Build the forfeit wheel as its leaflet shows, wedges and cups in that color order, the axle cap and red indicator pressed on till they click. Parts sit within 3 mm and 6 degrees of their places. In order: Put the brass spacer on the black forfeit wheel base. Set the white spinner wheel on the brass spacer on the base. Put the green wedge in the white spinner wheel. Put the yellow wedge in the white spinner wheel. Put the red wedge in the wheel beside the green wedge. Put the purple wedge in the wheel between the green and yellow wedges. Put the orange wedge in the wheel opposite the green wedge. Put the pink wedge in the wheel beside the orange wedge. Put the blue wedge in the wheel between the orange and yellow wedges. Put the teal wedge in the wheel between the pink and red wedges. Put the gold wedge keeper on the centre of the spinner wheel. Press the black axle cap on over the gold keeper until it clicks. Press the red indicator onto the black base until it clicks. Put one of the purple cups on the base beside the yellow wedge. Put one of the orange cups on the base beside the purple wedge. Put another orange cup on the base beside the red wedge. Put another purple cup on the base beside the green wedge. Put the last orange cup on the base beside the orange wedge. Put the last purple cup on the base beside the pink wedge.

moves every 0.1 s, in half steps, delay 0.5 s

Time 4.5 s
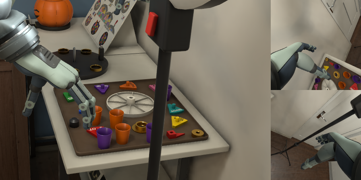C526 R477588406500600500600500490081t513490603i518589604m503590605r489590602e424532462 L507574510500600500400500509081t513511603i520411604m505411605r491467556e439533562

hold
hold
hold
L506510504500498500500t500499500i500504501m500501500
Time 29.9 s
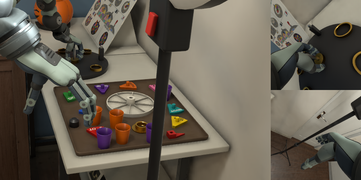C526 R477588406500600500600500490081t513490603i518589604m503590605r489590602e424532462 L453668657501600500437501423041t512487604i520433605m506434605r491465549e436558611

L498480500
L504462492t500494500i500503500m500503500r500500501
L513444476500500498500t500488499i500507500m500506500r500500498
L528444457t500498500i500503500m500503500r501500500
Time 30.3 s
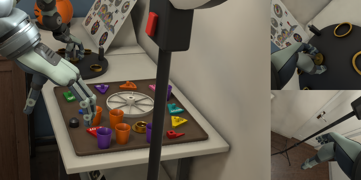C526 R477588406500600500600500490081t513490603i518589604m503590605r489590602e424532462 L453668657501600500437501423047t513490604i520430605m506431605r491466554e436558611

L543462434500502500500t500501500
L553480420t500505500i500501500m500501500r500500501
L557490418500502500500t500503500
L557494418500504500500
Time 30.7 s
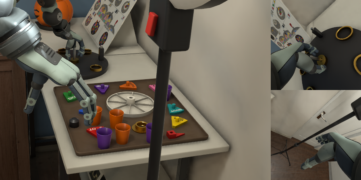C526 R477588407500600500600500490081t513490603i518589604m503590605r489590602e424532461 L454661655501600500437501422040t513485604i520432605m506432605r491466555e437553606

L557494416
L557492416500502500500
L557492416500502500500
L557492414500504500500
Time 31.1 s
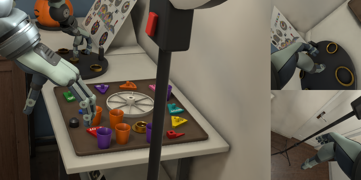C526 R477588406500600500600500490081t513490603i518589604m503590605r489590602e424532462 L465655640501600500436501423039t513486604i520434605m506434605r492466555e443546592

L557494416
L557494418500502500500
L559492416500502500500
L559492416498504500500
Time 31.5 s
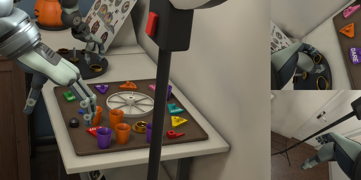C526 R477588406500600500600500490081t513490603i518589604m503590605r489590602e424532462 L479654620501600500434501425039t513486604i520435605m506435605r491466555e451545575

L557494418
L557494418500502498500
L557496416500504498500e496506456
L551508424500504500500e504506492
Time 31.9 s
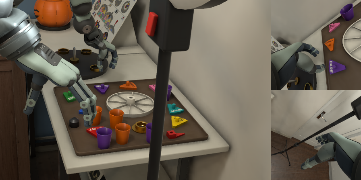C526 R477588406500600500600500490081t513490603i518589604m503590605r489590602e424532462 L490653604501600501433501426039t513486604i520435605m506435605r491466555e454546556

L542530442e520522499
L527542465
L513538484
L502524496
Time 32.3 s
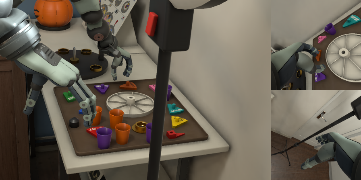C526 R477588406500600501600500490081t513490603i518589604m503590605r489590602e424532462 L504652584501600500431501428039t513486604i520435605m506435605r491466555e454547542

L496510500
hold
hold
hold
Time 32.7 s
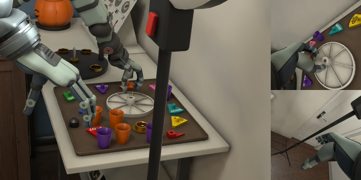C526 R477588406500600500600500490081t513490603i518589604m503590605r489590602e424532462 L509659577501600500431501428039t513486604i520435605m506435605r491466555e458553541

hold
hold
L500500502
hold
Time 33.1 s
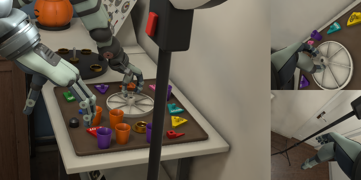C526 R477588406500600501600500490081t513490603i518589604m503590605r489590602e424532462 L509661577501600500431501428039t513486604i520435605m506435605r491466555e459554541

L498500502
hold
hold
L498506502
L498514502
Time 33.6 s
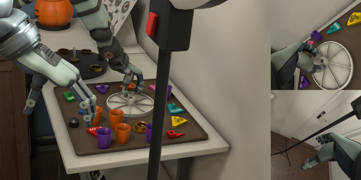C526 R477588406500600500600500490081t513490603i518589604m503590605r489590602e424532462 L509661577501600500431501428039t513486604i520435605m506435605r491466555e459554542

L498518502
L498520502t500499500i500502500m500501500
L496520502t500496500i500505500m500505500
L496516502i500505500
L498508500t500496500i500505500m500505500
Lt500496500i500505500m500505500
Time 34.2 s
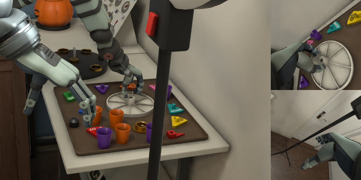C526 R477588406500600501600500490081t513490603i518589604m503590605r489590602e424532462 L509663578501600500431501428039t513486604i520435605m506435605r491466555e460556542

Li500505500m500505500
Lt500496500i500505500m500505500
Li500505500m500505500
Lt500501500i500501500m500501500
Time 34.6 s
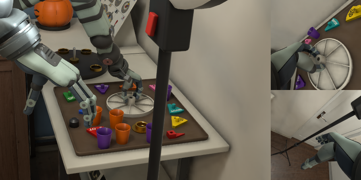C526 R477588406500600500600500490081t513490603i518589604m503590605r489590602e424532462 L509667578501600500431501428030t513483604i520440605m505440605r491466555e462558542

Lt500493499i499504499m500503499
Lt501485496i499507497m499506497r500500498
Lt502479494i499509497m499508496
Lt502481494i499509497r500500497
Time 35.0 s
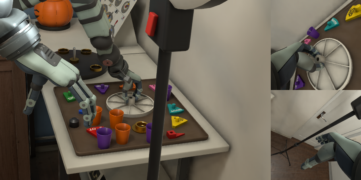C526 R477588406500600500600500490081t513490603i518589604m503590605r489590602e424532462 L509667578501600500431501428023t513480604i520445606m506445606r491466555e462558542

L498496502t502481494i498511497m500508497
L498486502r500500498
L496472504r500500498
L488450512r500500498
L479434527
L462442551r500499498
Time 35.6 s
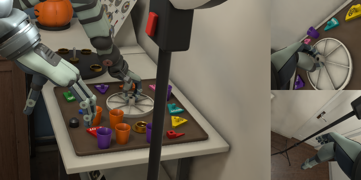C526 R477588406500600500600500490081t513490603i518589604m503590605r489590602e424532462 L509667578501600500431501428019t513478604i520445605m505446604r492466552e462558542

L447460570
L441474582
L441480584r500499498
L441480584
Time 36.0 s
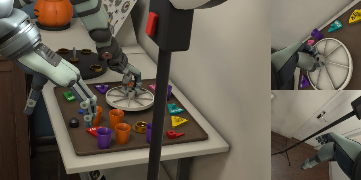C526 R477588406500600501600500490081t513490603i518589604m503590605r489590602e424532462 L507658580501600500431501428019t513478604i520445605m505446605r492466550e457551544

L441478582
L439478580
L439480580
L439480582
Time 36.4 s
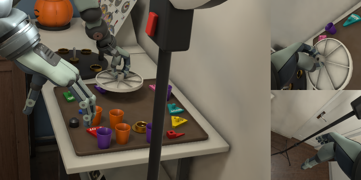C526 R477588406500600501600500490081t513490603i518589604m503590605r489590602e424532462 L495651597501600500431501428019t513478604i520445605m505446605r491465549e452543556

L439480582e453488564
L439480582e470496543
L439478582e493504524
L441476582e503510520
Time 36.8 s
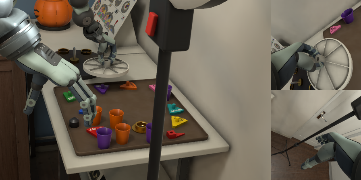C526 R477588406500600501600500490081t513490603i518589604m503590605r489590602e424532462 L483647614501600500431501428019t513478604i520445605m505446605r491464547e444538572

L441478582e503514528
L439480582e496518538
L439484580e500522542
L447504568e498528552
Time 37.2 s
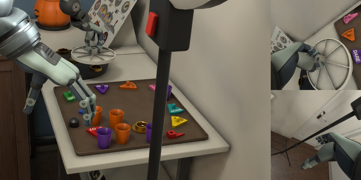C526 R477588406500600500600500490081t513490603i518589604m503590605r489590602e424532462 L469643634501600500431501428019t513478604i520445605m505446605r491464547e437537583

L460528552
L475536529t501482494
L490528510
L496514498
